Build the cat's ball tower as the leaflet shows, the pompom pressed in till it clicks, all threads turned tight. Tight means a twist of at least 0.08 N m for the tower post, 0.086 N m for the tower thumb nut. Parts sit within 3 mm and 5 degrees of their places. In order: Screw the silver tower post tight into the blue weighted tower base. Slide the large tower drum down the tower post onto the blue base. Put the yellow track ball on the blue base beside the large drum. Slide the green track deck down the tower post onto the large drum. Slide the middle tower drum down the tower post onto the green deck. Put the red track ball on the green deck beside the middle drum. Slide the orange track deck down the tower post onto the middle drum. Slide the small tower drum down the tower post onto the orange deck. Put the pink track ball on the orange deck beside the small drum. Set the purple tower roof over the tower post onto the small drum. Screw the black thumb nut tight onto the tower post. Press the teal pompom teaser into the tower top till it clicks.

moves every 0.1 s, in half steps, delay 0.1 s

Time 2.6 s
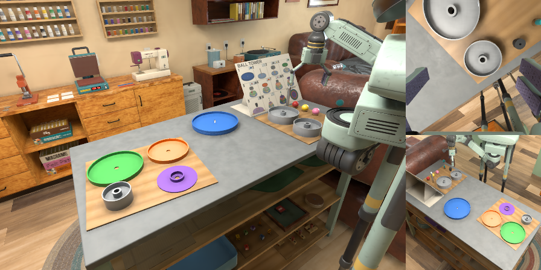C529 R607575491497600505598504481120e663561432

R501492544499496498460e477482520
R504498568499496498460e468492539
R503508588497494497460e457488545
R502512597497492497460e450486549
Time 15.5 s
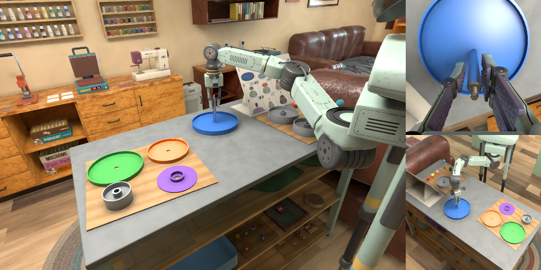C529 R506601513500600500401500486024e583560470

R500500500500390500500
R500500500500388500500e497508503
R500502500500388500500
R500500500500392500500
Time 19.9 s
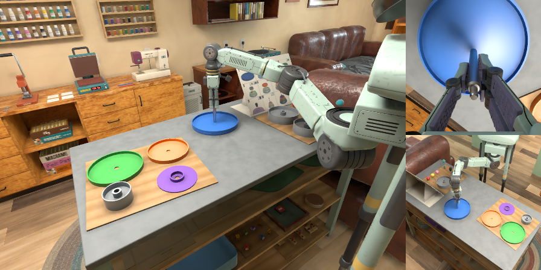C529 R506601513500600500477500403014e582565471

R502500499500612500500
R502500499499610498500e502490496
R502500499499612498500
R502500499500610500500e502486496
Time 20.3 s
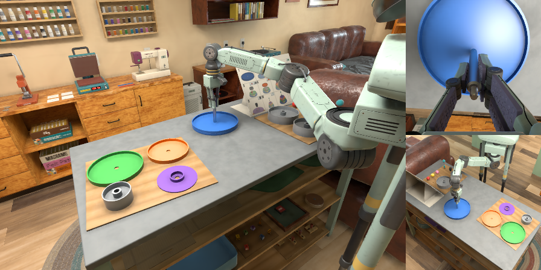C529 R506601513500600500413500451014e582562470

R502500499500610500500
R500500497500610500500e500486494
R499500498500610500500
R500500500500612500500e496484495
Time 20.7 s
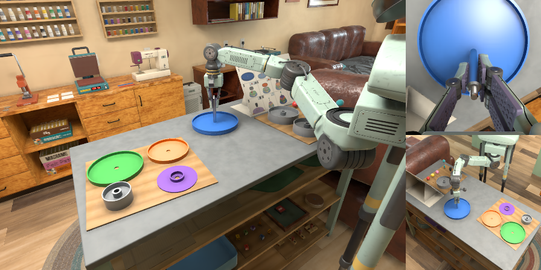C529 R506601513500600500404500529014e583560469

R500500500500612500500
R500500500500614500500
R500500500500610500500e495482494
R500500500500610500500
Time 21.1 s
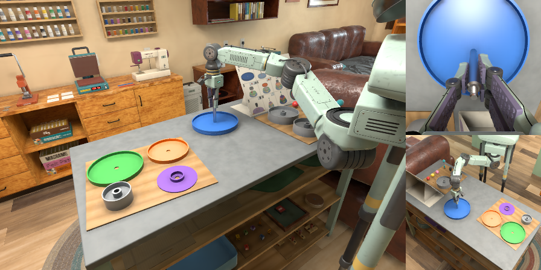C529 R506601513500600500457500590014e583557468

R500500500500604500500
R500500500500564500500
hold
R500500500500504500500
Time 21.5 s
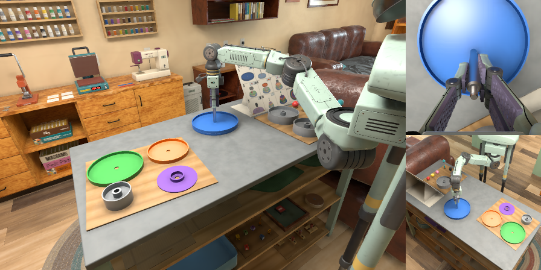C529 R506601513500600500515500599014e583555467

hold
R500500500500500500510
hold
hold
hold
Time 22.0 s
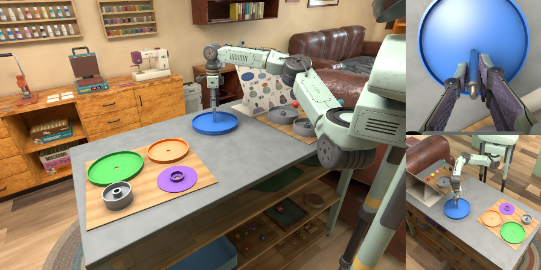C529 R506601513500600500516500599020e583555467

R500500500500492500500
R500500500500454500500e500500500
R500500500500414500500
R500500500500394500500
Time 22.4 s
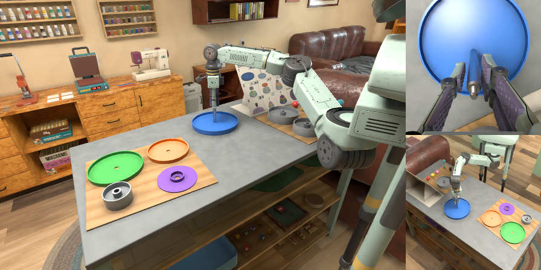C529 R506601513500600500502500600024e583555467

R501500502500388500500e498514507
R501500502500388500500
R499500498500392500500e498510504
R500500500502390499500
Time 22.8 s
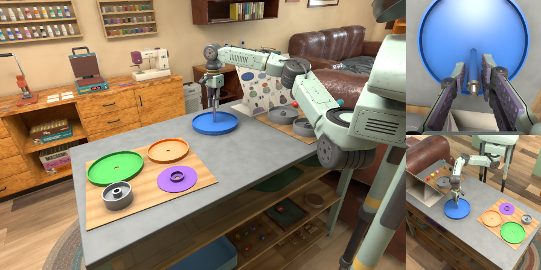C529 R506601513500600500429500570024e583558469

R500500500502388499500
R500500500500388500500e498512504
R500500500500390500500
R500500500500390500500e495508504
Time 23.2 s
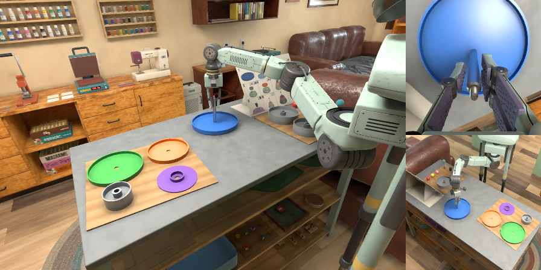C529 R506601513500600500400500496024e583561470

R500502500500392500500
R500500500500392500500e495506504
R500500500500388500500
R499498498500388500500
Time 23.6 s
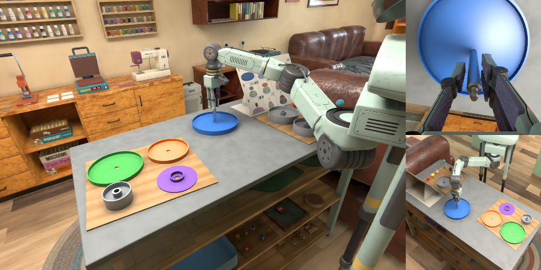C529 R506601513500600500434500425024e582563471

R500502500500388500500e497508503
R500502500500390500500
R500500500500388500500e498504501
R500500500500390500500
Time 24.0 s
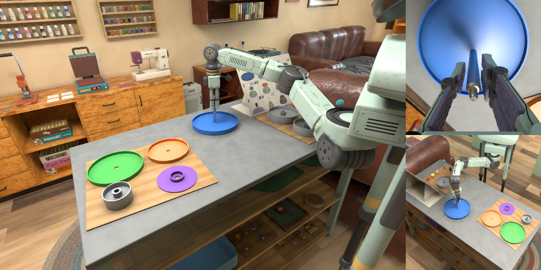C529 R506601513500600500511500401024e582565471

R500500500500388500500
R499500498500388500500e500506500
R500500500501388502500
R500498500501390502500
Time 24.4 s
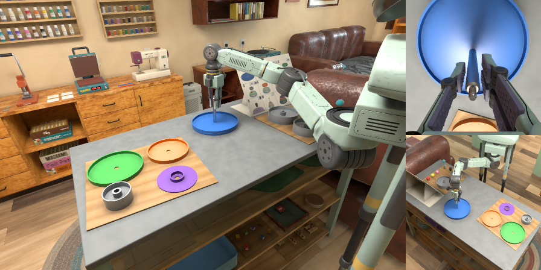C529 R506601513500600499580499440024e581567472

R500500500500390500500e498504501
R500502500500390500500
R500500500500388500500
R500500500500388500500e496504501
